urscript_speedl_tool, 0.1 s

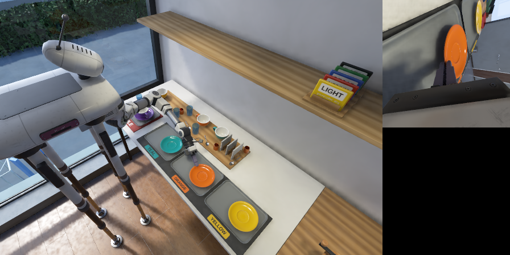R 42 1083 706, 36 56 -75, 25 -83 -50, 4. Base. Camera 1123, 1 72 69, 100 -1 0

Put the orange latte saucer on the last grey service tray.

speedl(in_tool([0.000, 0.000, 0.000, 0.00, 0.00, 0.00]), a=5)
rq_move(255)
set_base([0.000, 0.000, 0.00])
